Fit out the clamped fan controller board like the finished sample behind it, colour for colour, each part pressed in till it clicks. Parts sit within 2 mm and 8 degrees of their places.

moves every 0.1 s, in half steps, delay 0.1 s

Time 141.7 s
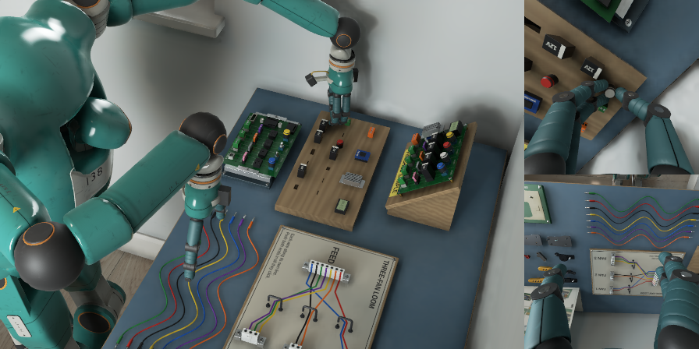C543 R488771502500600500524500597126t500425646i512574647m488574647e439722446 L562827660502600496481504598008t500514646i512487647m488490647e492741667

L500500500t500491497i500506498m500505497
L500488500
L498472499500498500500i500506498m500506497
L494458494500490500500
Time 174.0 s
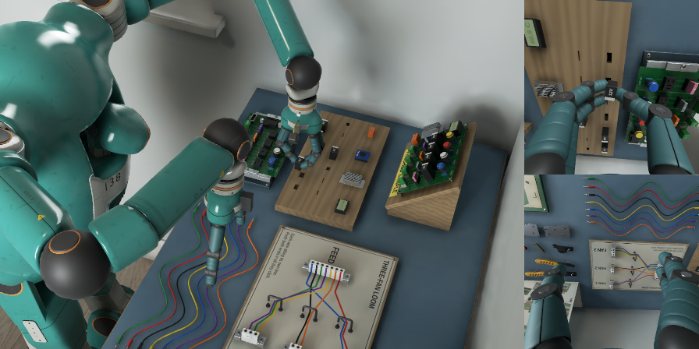C543 R497771499500600500524500597126t500425646i512574647m488574647e448722443 L537818612506600498406506533007t500512644i512487646m488487646e498725667

L409470525499502497500t500473484i500525487m500525487e452470550
L411494524t500478488i500521490m500521490
L430516517498500499500
L456530511
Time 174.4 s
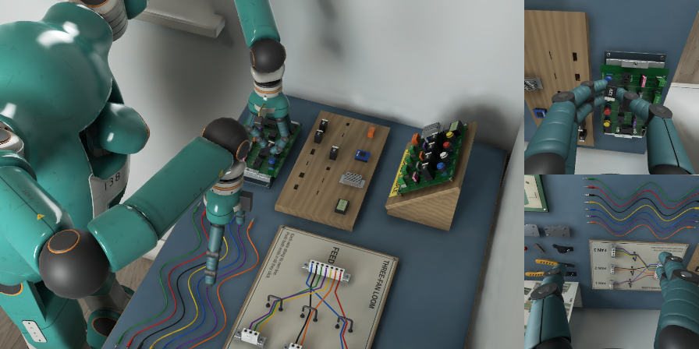C543 R497771499500600500524500597126t500425646i512574647m488574647e448722443 L519814617508600497406508533008t500512644i512487646m488487646e488719677

L482530503500500500500t500477488
L495520501
hold
hold
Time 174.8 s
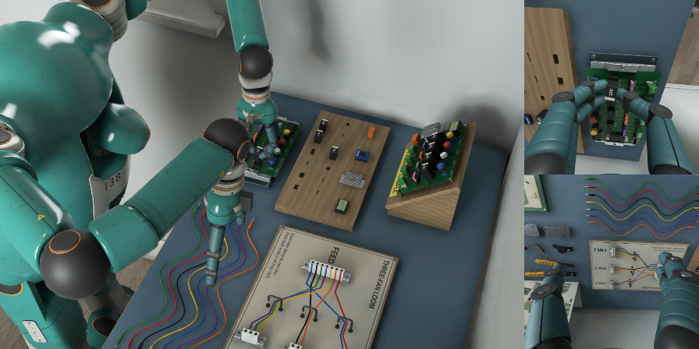C543 R497771499500600500524500597126t500425646i512574647m488574647e448722443 L515819618508600497406509533008t500512644i512487646m488487646e487722679

hold
hold
L499502502497492501500
L499504502496482500500
L501504503496482500500
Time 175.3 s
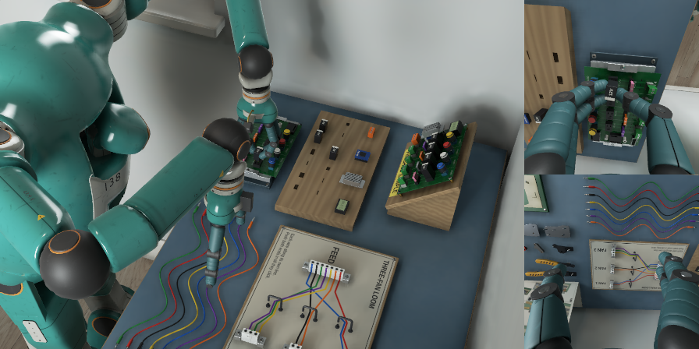C543 R497771499500600500524500597126t500425646i512574647m488574647e448722443 L515820618508600496405509529008t500512644i512487646m488487646e487722679

L501504503496488500500
L499506502
L500508500
L500510500
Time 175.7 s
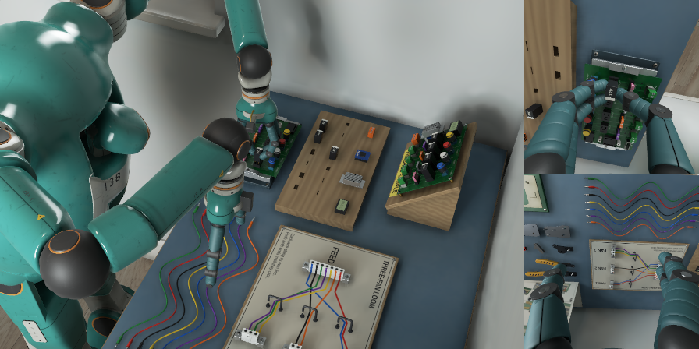C543 R497771499500600500524500597126t500425646i512574647m488574647e448722443 L515821618509599494403510522008t500512644i512487646m488487646e486723680

L500514500
L499520502t500474486i500524488m500524488
L498524503t500471483i500526486m500527486
L497528505t500468480i500528484m500529484
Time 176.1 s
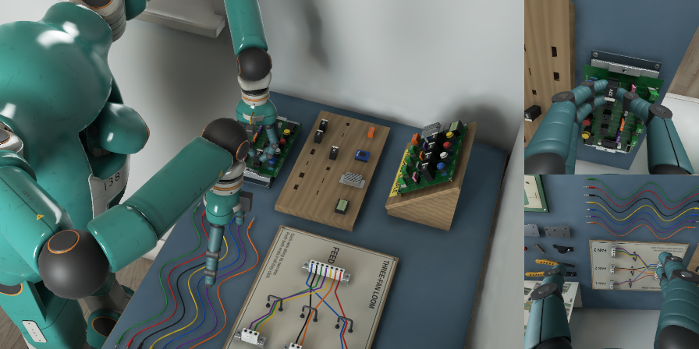C543 R496771499500600500524500597126t500425646i512574647m488574647e448722443 L515822618509599494403510522007t500512644i512488646m488487646e487723680

L497528505t500467478i500528485m500528485
L497526505t500468479
L497530505i500528486
hold
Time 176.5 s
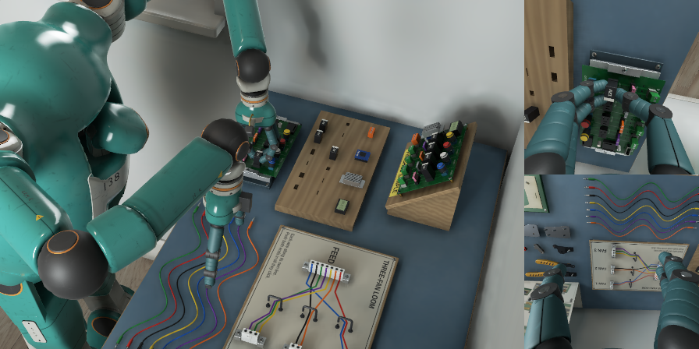C543 R496771499500600500524500597126t500425646i512574647m488574647e448722443 L515823618510599494403511522007t500511643i512487645m488487646e487724680

hold
L499514502
L500500500t500476486i500522490m500522490
L500498500t500491496i500508497m500508497
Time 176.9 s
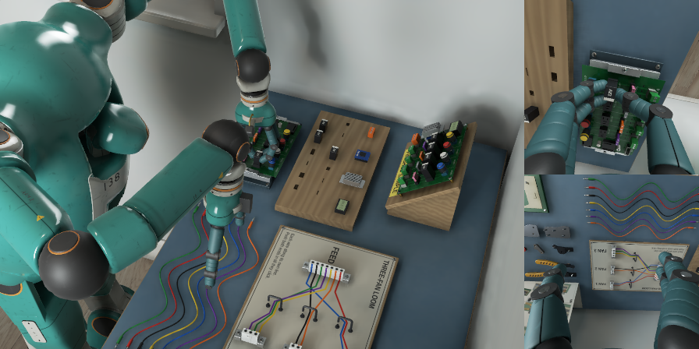C543 R497772499499600500524500597126t500425646i512574647m488574647e448722443 L515823618509599494403510521007t500511643i512487646m488487646e487724680

L500498500502500501500t500501500i500499500m500499500e504492493
Lt500501500i500498500m500498500
Lt500501500i500498500
Lt500500499
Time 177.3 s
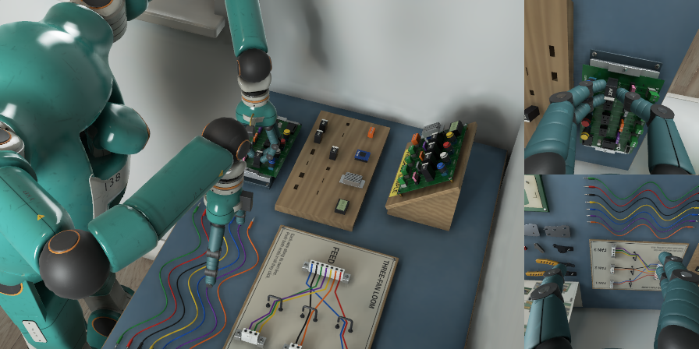C543 R497771499500600500524500597126t500425646i512574647m488574647e448721443 L515823618509599495403510521012t500514644i512484646m488484646e487723679

hold
L501498498
L499488497m500500499
L503476499t500500499i500499499m500499499
L517464503500502500500i500499500
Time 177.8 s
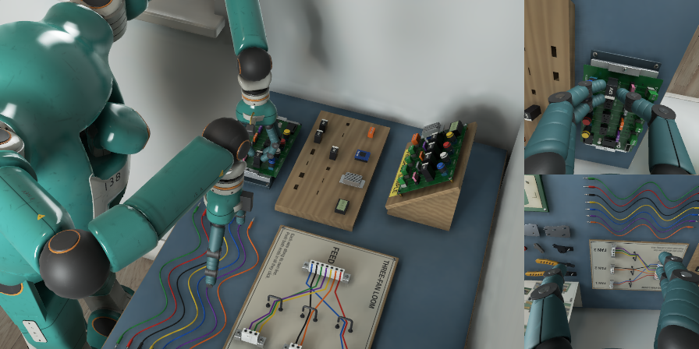C543 R497771499500600500524500597126t500425646i512574647m488574647e448721443 L515821618509599495403510522013t500514643i512484646m488484646e487723680

L535458507502504501500
L562468513503506502500t500503502i500498501m500498501
L585480518503506502500t500505502m500498501
L597494520502506504500t500505502i500498500m500498501
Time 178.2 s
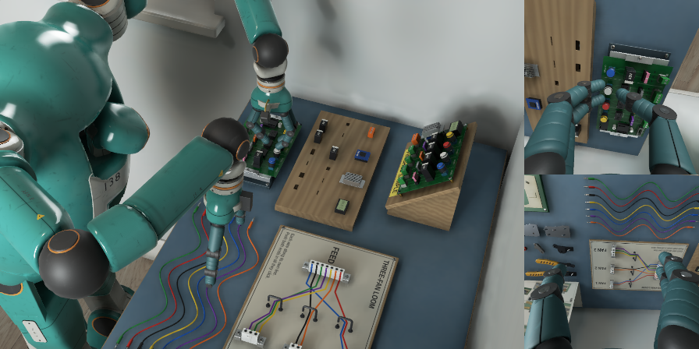C543 R497771499500600500524500597126t500425646i512574647m488574647e448721443 L525813620508600496404509525016t500516643i512483646m488483646e486720680

L600504520501506503500t500504502
L597512520502508501500e536516463
L593518520503508499500e539520458
L581522516503506499500m500499500
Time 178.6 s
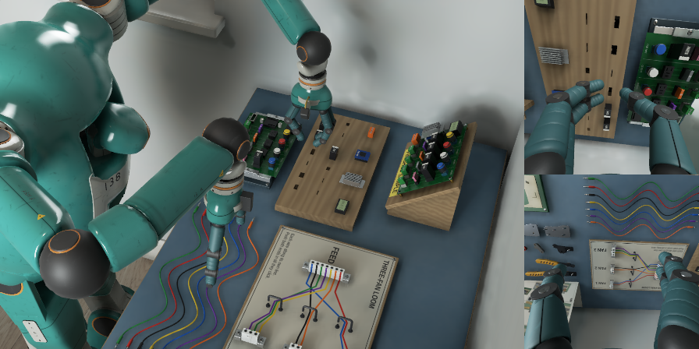C543 R497771499500600500524500597126t500425646i512574647m488574647e448721443 L546814625506600497405506530022t500520645i512481646m488482646e492723673

L562528513502504501500
L542526508502504501500
L523522504
L510512503501502498500
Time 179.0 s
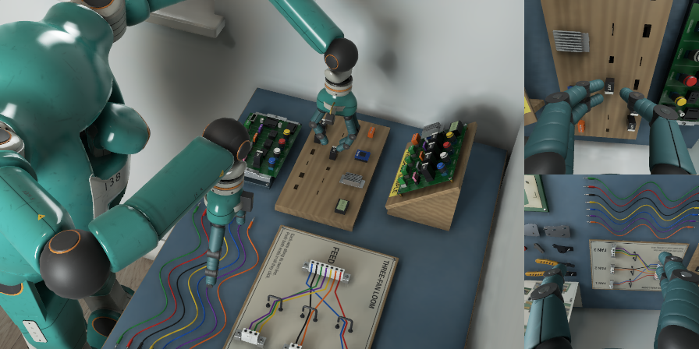C543 R497771499500600500524500597126t500425646i512574647m488574647e448722443 L558819627504600498406505533022t500520646i512481646m488481646e499729666

hold
hold
hold
L500514500
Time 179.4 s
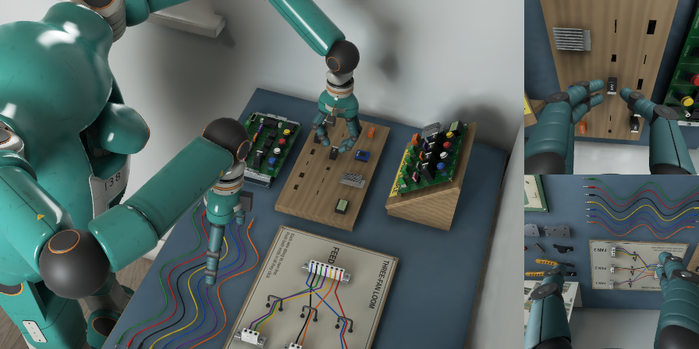C543 R497771499500600500524500597126t500425646i512574647m488574647e448721443 L559820627505600498406505534022t500520646i512481646m488481646e500730665

L500526500
L500524500500498500500
L500514500t500496500i500503501m500503501
L498508499t500495500i500504501m500504501
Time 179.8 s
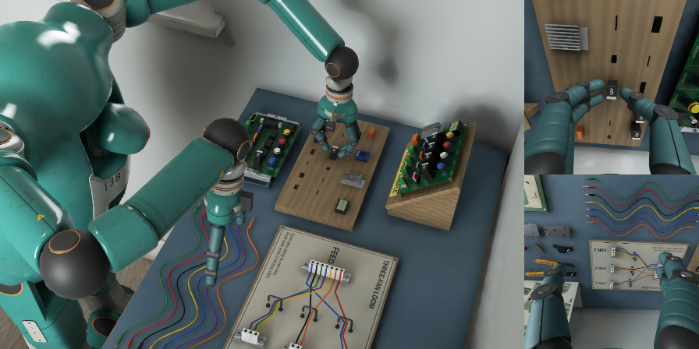C543 R497771499500600500524500597126t500425646i512574647m488574647e448722443 L559824627505600498406505533022t500520646i512481646m488481646e500732665

Lt500495500i500504500m500505500
Lt500495500i500506500m500506500
Lt500495500i500506500m500506500
Lt500499500i500501500m500501500
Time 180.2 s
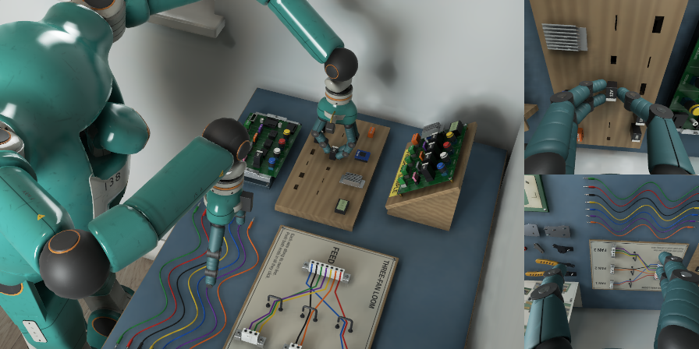C543 R497771499500600500524500597126t500425646i512574647m488574647e448722443 L559825627505600498406505533013t500515646i512485647m488485647e500732664

Lt500486493i500510495m500511495
Lt500472484i500521489m500521489
Lt500464476i500528484m500529484
L500498500
L500488500i500528485
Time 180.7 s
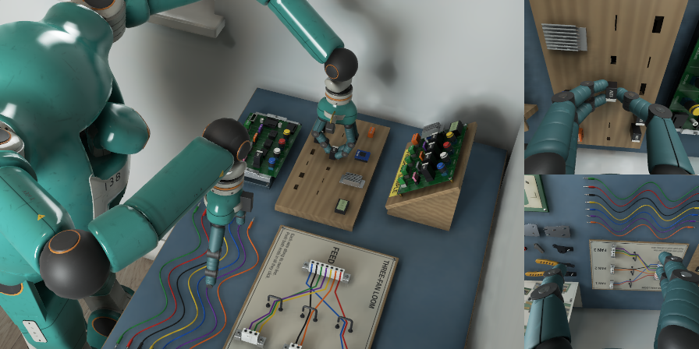C543 R497771499500600500524500597126t500425646i512574647m488574647e448722443 L559825627505600498406505533008t500513645i512487646m488487646e500732664

L497478501
L484468500
L468462500500498500500
L443462499499496497500e470458536
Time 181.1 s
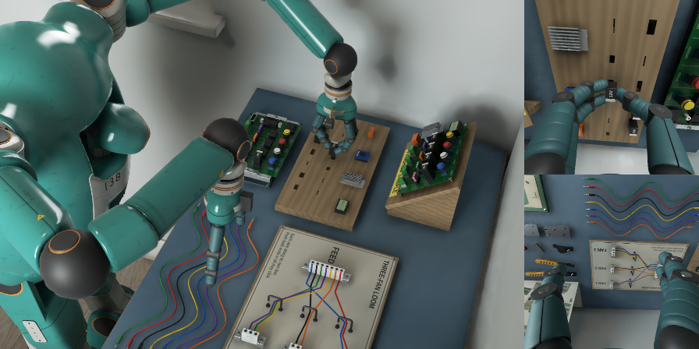C543 R497771499500600500524500597126t500425646i512574647m488574647e448722443 L557821627505600498406505533008t500512644i512487646m488487646e499730666

L421470500
L408476499498498499500
L406484498498496499500
L404494497498496499500
